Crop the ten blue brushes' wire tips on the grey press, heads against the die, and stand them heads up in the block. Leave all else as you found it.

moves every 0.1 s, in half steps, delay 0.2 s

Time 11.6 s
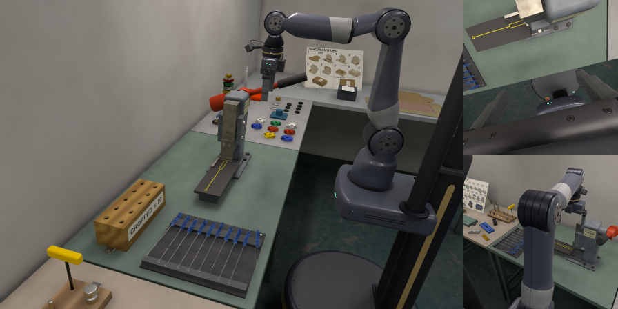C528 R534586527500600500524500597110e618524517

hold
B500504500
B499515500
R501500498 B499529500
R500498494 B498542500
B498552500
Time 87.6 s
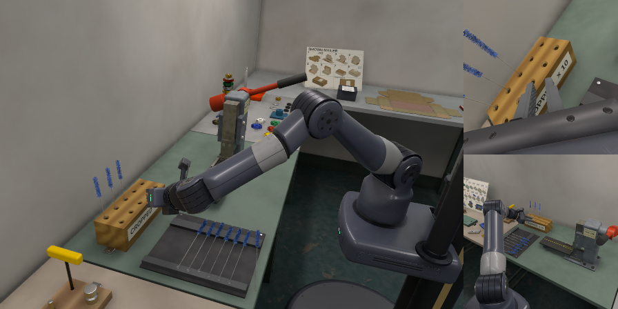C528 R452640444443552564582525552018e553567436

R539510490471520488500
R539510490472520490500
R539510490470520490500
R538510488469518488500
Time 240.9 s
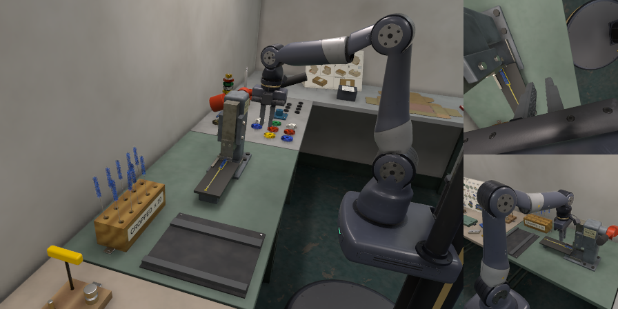C528 R536608520500600501596501472018e604526478

R538432576
R538432576
R538432578
R540432576
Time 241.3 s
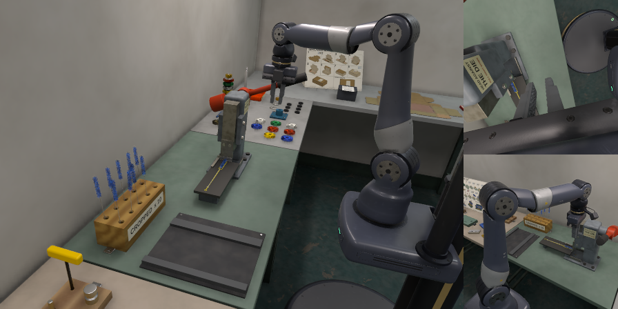C528 R543595535499600500596501472018e607525481

R540434576
R538442576
R537454574
R531480555
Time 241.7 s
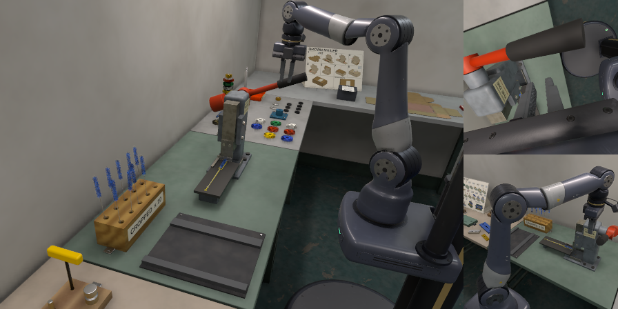C528 R553578554499600500596501472018e607527488

R527510534
R526538511
R530560497
R533584492
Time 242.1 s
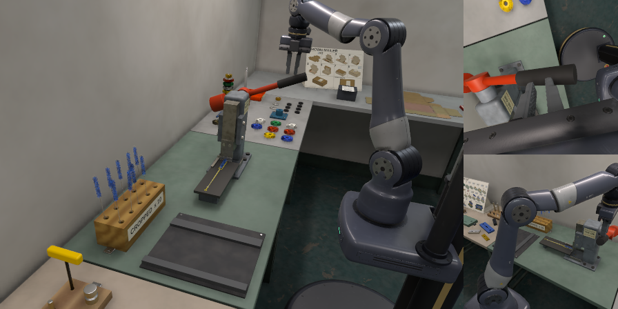C528 R558575564499600500596501472018e606530496

R529596493
R522598495
R514592498
R506584500
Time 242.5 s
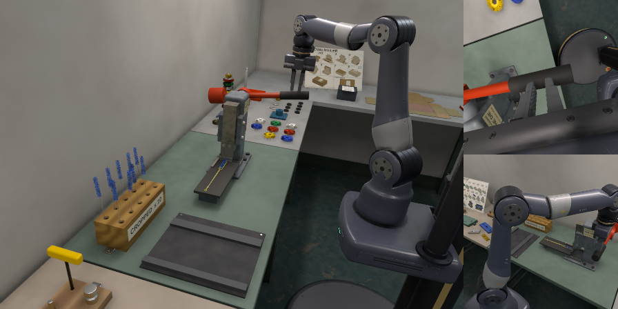C528 R565593563499600500596501472017e609528492

R501578502
R497574503
R495580504
R493568504
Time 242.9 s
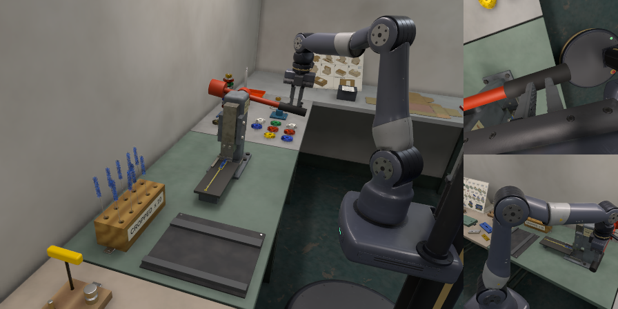C528 R566607562498600501596502472017e609528493

R495554504498500494500
R499528502
hold
hold
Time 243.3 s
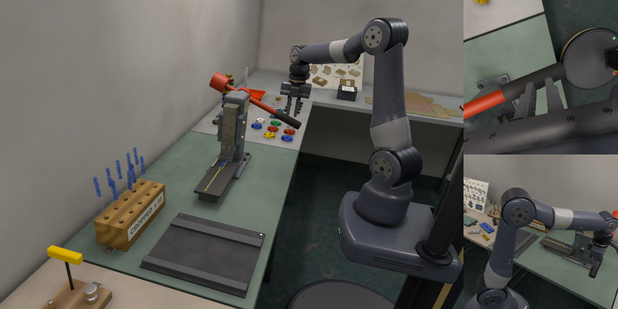C528 R564616563499600500596501472018e607530496

R506494500
R510472499
R510438499
R508414500
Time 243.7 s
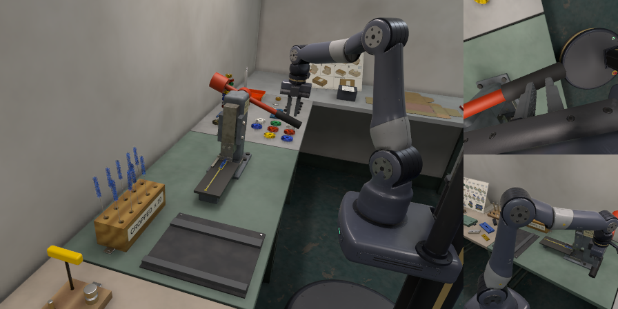C528 R565614563499600500596501472018e607529496

R499400502
R489398505
R478402509
R470408511
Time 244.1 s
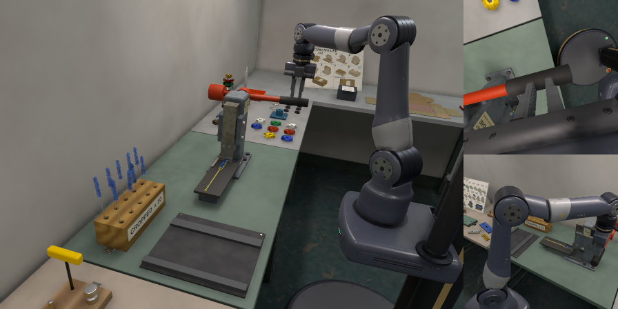C528 R565594563500600500596500472018e610528492

R467426510
R471450501
R470478476
R468504449
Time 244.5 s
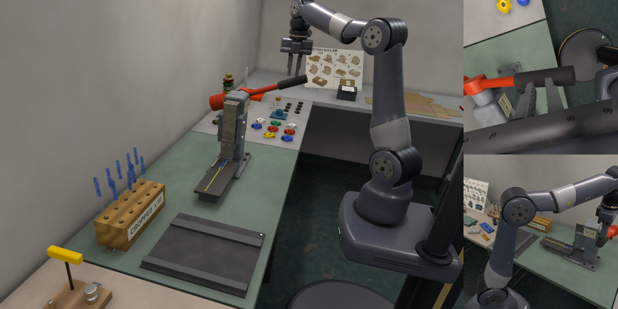C528 R559576564500600500596500472017e606529495

R467530433
R465552425
R462564422
R462566424
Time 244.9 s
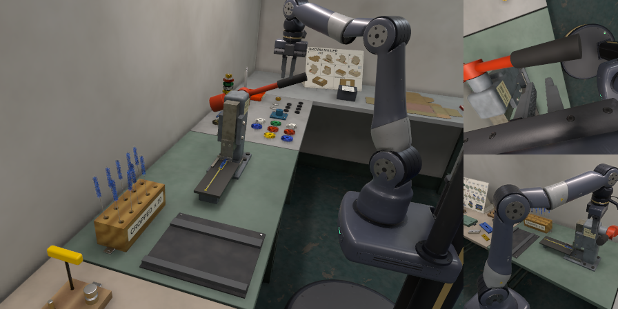C528 R552579553500600500596500472018e606528490

R465566425
R464566423
R465564425
R463566426
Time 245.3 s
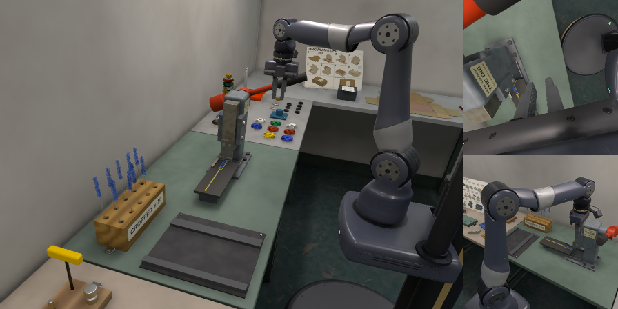C528 R544594536500600501596500472018e607526482

R461566426
R458568431
R453570441
R445574450
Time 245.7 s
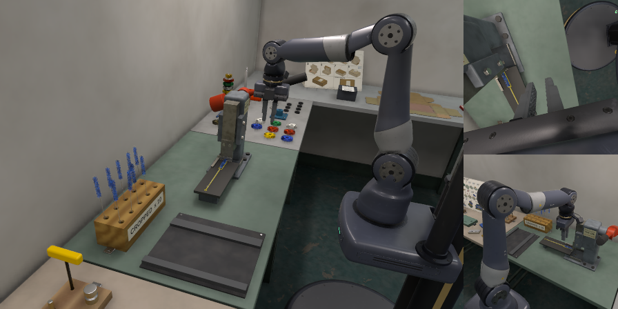C528 R535609519500600501596500472018e605525478

R435574465
R427574480
R424570496
R421568507
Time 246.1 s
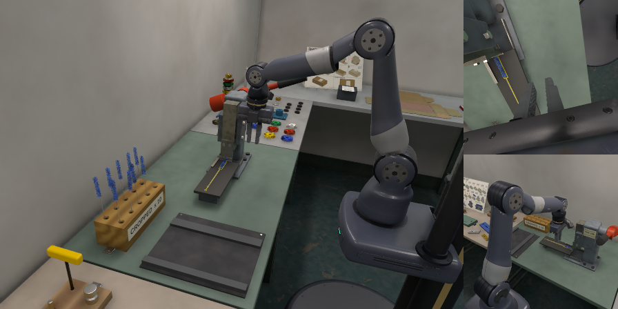C528 R522625510501600501596500472018e594529480

R419568514499498502500
R422566518
R442562516
R464558511
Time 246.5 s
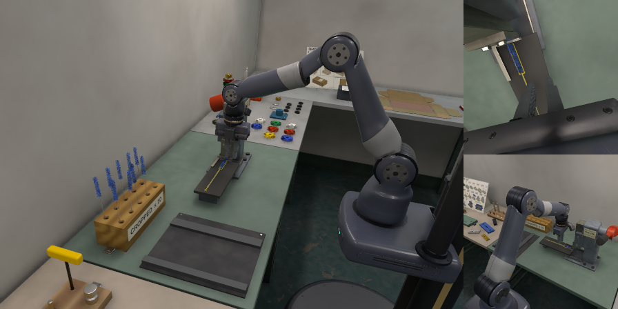C528 R504641511500600500596500473018e575540485

R483546505
R496532501
R502516501
R502504501
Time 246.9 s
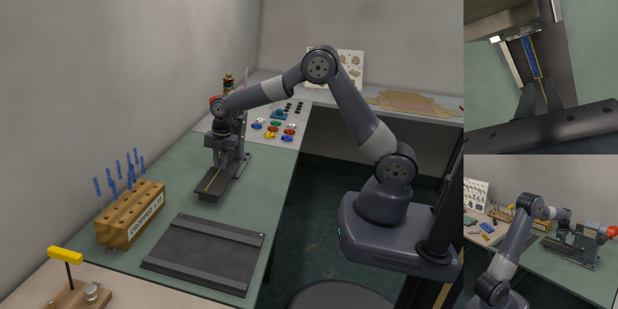C528 R497652513500600500596500473018e565550489

hold
hold
R502498499500500500482
hold
hold
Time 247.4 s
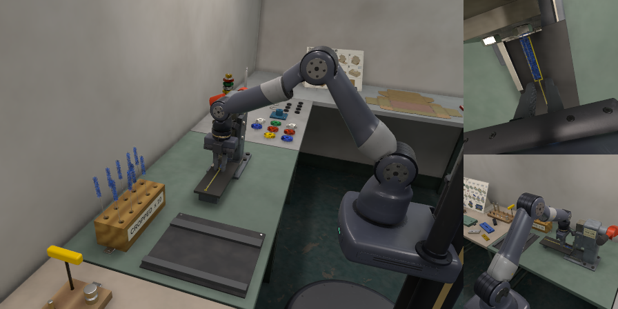C528 R497654513500600500596500473018e564551489

hold
hold
hold
R498494486
R494490473502500501500
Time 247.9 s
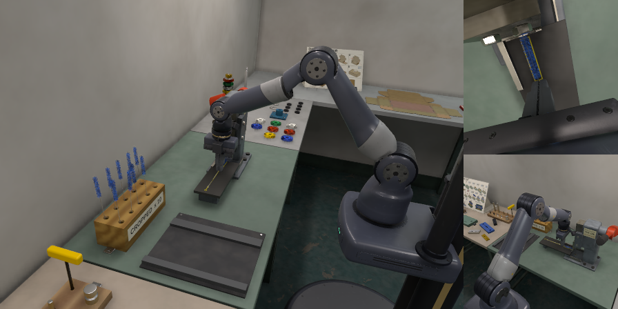C528 R497654513500600500596500473001e564551489

R489482472507496502500
R487476477512492505500
R483466478519488507500
R478456477524484509500
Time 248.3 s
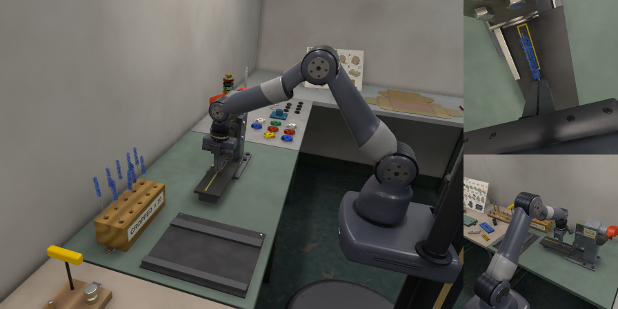C528 R495653509499600501596501473001e564549486

R474450477528482510500
R474452477528480510500
R474450477529480512500
R474452477529482512500
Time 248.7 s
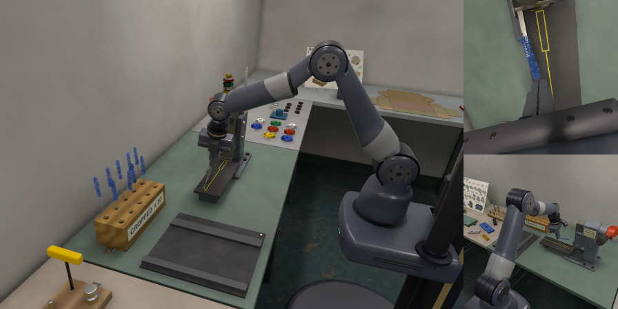C528 R491645504493598516598510484001e567545478

R473456475528482510500
R473462475528480510500
R471468473529480512500
R470472471528482510500
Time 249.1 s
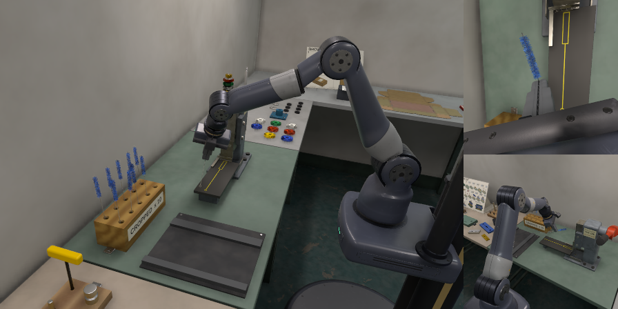C528 R484634498479590537598521504001e570541470

R470476469530482510500
R470480469529480512500
R470480469529480512500
R470478469528482510500
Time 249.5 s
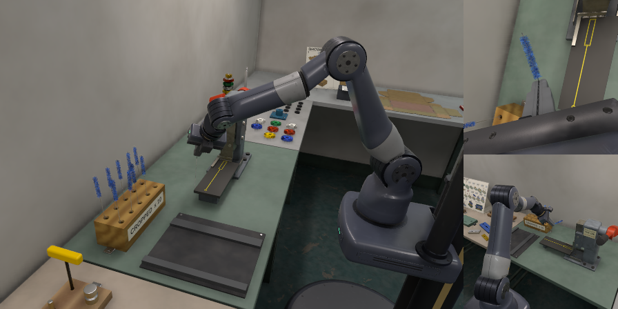C528 R478628492467580551594525521001e571541464

R470480469528482510500
R469480468529480512500
R469478468529480512500
R471478467528482510500
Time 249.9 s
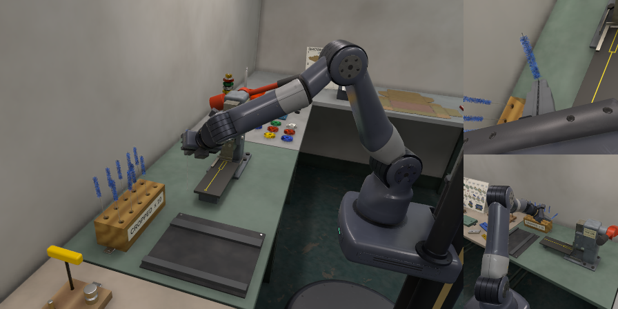C528 R470623484451562562587526542001e569542458

R471478467528482510500
R469476466529480512500
R469478466529480512500
R471478465528480510500
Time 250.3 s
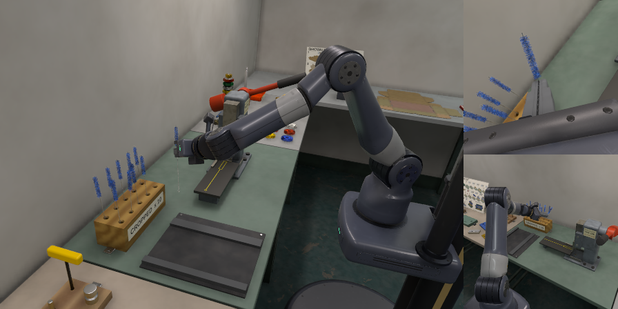C528 R463618477438543565577522559001e567545453

R470480471528482510500
R469484480529482512500
R464492492529480512500
R466498506526482511500
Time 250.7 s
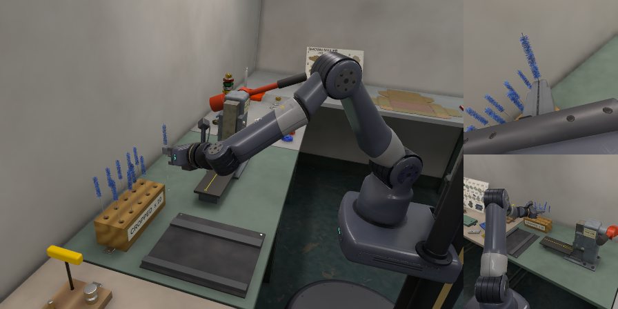C528 R456614469425523562566513574001e564548450

R474500512521486508500
R483500512514490506500
R492500507
R499498502
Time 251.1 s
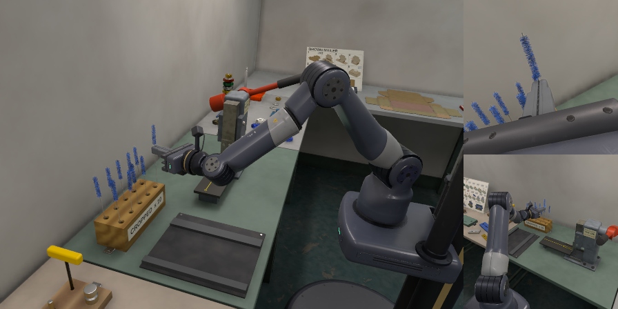C528 R449613468417507556556503583001e558554451

R502498501500500500500
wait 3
R503498503
hold
R503496503
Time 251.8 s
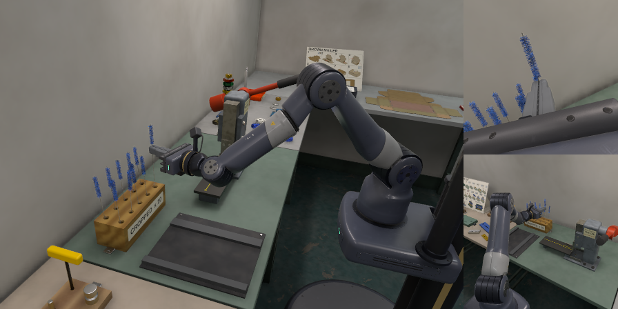C528 R447614469415503553553501585001e557555451

hold
hold
hold
R502508501
R502520501
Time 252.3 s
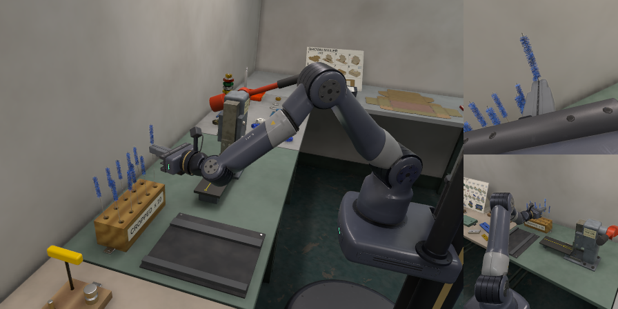C528 R447613469415503553553501585001e557555452

R502536501
R502546501
R502556501
R502560501
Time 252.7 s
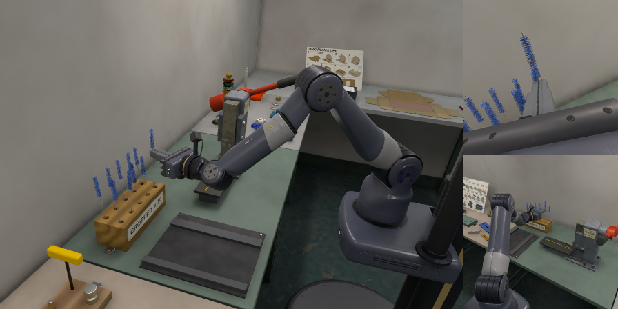C528 R447617469415503553553501585001e555557451

R502554501
R502540501
R502520501
hold
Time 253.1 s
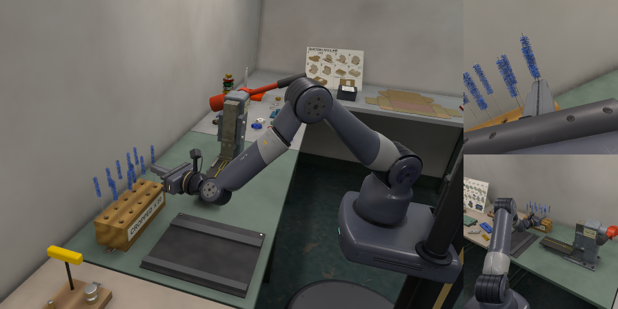C528 R447631469415503553553501585001e550565450

hold
hold
R504498501500500500540
R508498500500500500540
R519494492500500500540
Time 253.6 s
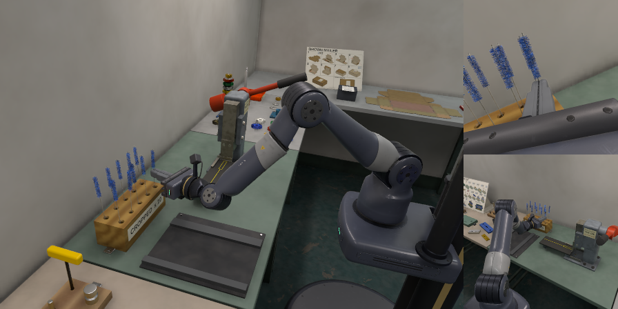C528 R447634469415503553553501585001e549567450

R530490482499500498540
R548476471496500493540
R560462463490500486540
R566450461486500481540
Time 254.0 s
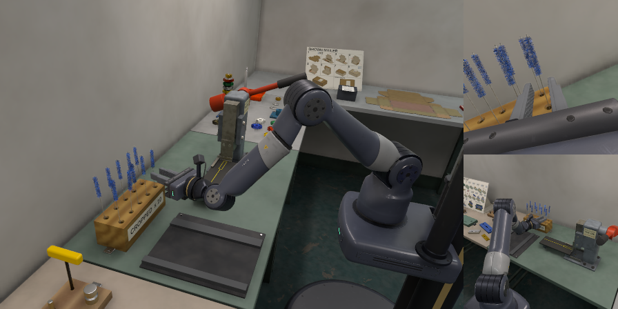C528 R450633467415504553553500585030e550565449

R566444461484500476532
R567442459484500474500
R564444462484500476500
R548458471488500483500
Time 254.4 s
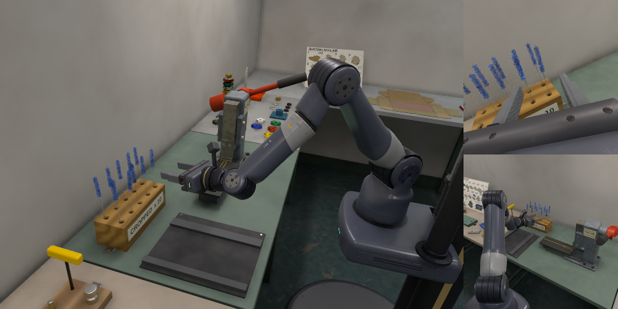C528 R464623459417520552553501585066e565548446

R532470482492500488500
R515486493
hold
hold
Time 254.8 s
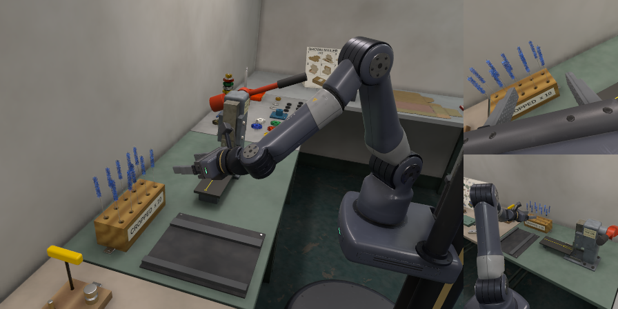C528 R474614452421536549553500585080e579537447

hold
R502498501
hold
hold
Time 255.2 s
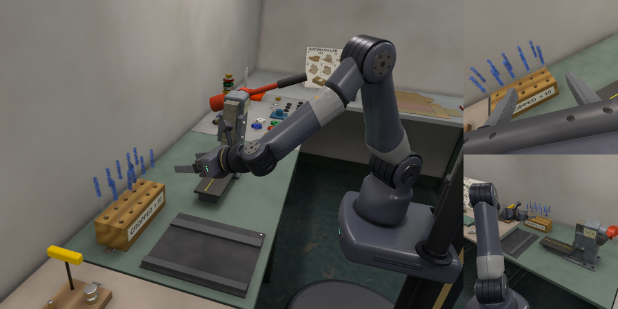C528 R475614452421537549553500585080e580537447

hold
hold
hold
hold
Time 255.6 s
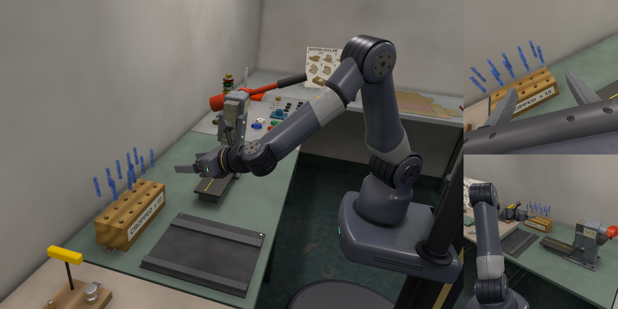C528 R475614452421537549553500585080e580537447

hold
hold
hold
hold
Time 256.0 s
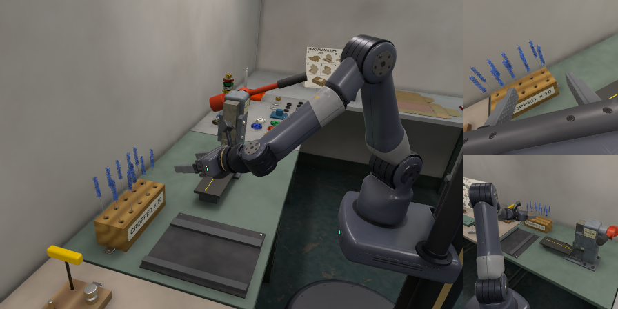C528 R475614452421537549553500585080e580537447

done
